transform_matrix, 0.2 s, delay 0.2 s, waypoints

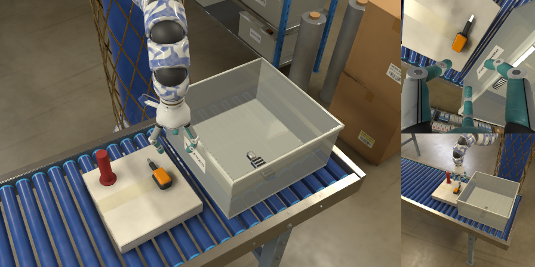R 768 -312 1017, 1 0 -100, 0 100 0, 70, tips 0 -43 147, 37 22 146, -37 22 146. Camera 1404 -637 1818, -57 37 -73, 53 85 1
matrix: -1.000 -0.001 0.013 0.768 -0.001 1.000 0.001 -0.312 -0.013 0.001 -1.000 1.017; gripper: 0.070; thumb: 0.000 -0.043 0.147; index: 0.037 0.022 0.146; middle: -0.037 0.022 0.146

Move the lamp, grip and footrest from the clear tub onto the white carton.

matrix: -1.000 0.000 -0.002 0.799 0.000 1.000 0.000 -0.211 0.002 0.000 -1.000 1.044; thumb: 0.000 -0.044 0.147; middle: -0.038 0.022 0.147
